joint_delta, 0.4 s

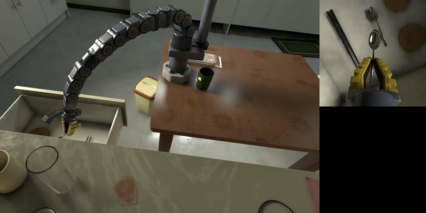R joints 46 30 -1 8 9 12 159, 465 -434 84, 33 -19 -92, -50 -87 0, 1. Camera 847 -50 739, -66 -2 -75, -11 99 7

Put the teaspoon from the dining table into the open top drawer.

R477534516474511500484499
